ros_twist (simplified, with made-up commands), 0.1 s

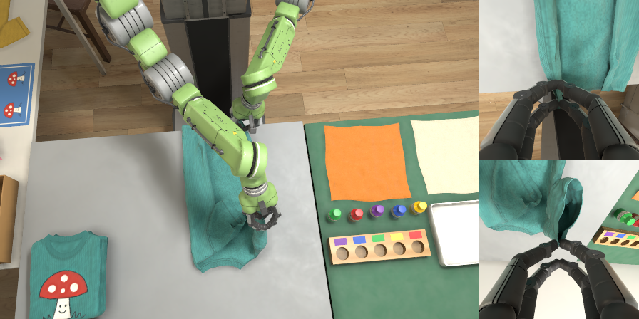R 565 105 171, 39 14 -91, -23 97 6, 0, tips 18 -7 147, 18 7 148, -18 5 147, -18 -4 147. L 237 81 75, 0 -16 -99, -2 -99 16, 0, tips 19 2 147, 18 -7 147, -18 -7 147, -18 7 148. Base. Camera 725 21 1179, -32 3 -95, 10 99 0

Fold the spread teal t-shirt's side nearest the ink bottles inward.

right_twist: {linear: {x: 0.000, y: -0.119, z: 0.014}, angular: {x: -0.03, y: 0.04, z: -0.08}}
right_gripper: {position: 0.000}
right_thumb: {thumb_x: 0.000, thumb_y: -0.055, thumb_z: 0.050}
right_index: {index_x: 0.000, index_y: 0.075, index_z: 0.080}
right_middle: {middle_x: 0.000, middle_y: 0.075, middle_z: 0.080}
right_ring: {ring_x: 0.000, ring_y: -0.075, ring_z: 0.080}
left_twist: {linear: {x: 0.003, y: -0.039, z: 0.011}, angular: {x: 0.04, y: 0.01, z: -0.04}}
left_gripper: {position: 0.000}
left_thumb: {thumb_x: 0.000, thumb_y: 0.000, thumb_z: 0.000}
left_index: {index_x: 0.000, index_y: 0.000, index_z: 0.000}
left_middle: {middle_x: 0.000, middle_y: 0.000, middle_z: 0.000}
left_ring: {ring_x: 0.000, ring_y: 0.000, ring_z: 0.000}
cmd_vel: {linear: {x: 0.000, y: 0.000}, angular: {z: 0.00}}
